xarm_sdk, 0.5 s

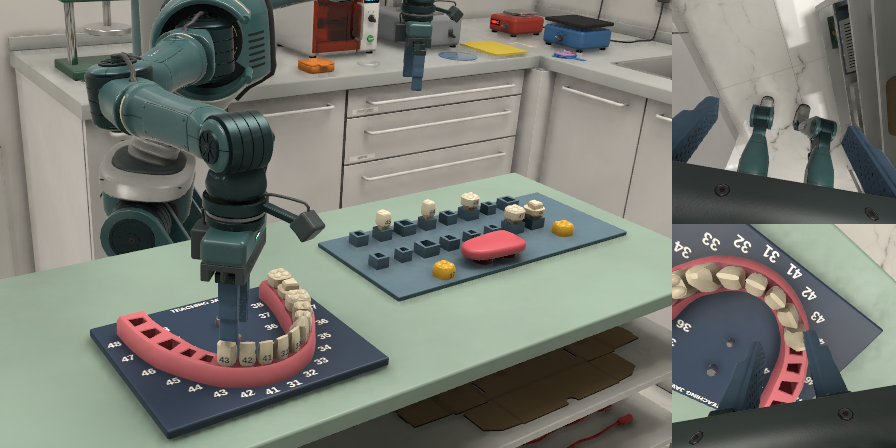R 122 -785 86, -1 -1 -100, -19 -98 1, 35. L 454 112 160, 0 0 -100, 0 -100 0, 110. Base. Camera 156 -1611 560, 8 92 -39, 100 -7 5
right.set_servo_cartesian([121.6, -784.6, 86.1, 179.6, 0.4, -11.2])
right.set_gripper_position(271)
left.set_servo_cartesian([453.9, 112.0, 159.5, -180.0, 0.0, 0.0])
left.set_gripper_position(850)
base.move(0.0, 0.0, 0.0)

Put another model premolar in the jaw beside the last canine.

right.set_servo_cartesian([183.2, -693.5, 93.9, 179.7, 0.6, -2.1])
left.set_servo_cartesian([453.6, 112.1, 159.4, -180.0, 0.0, 0.0])
base.move(0.1, 0.0, 0.0)
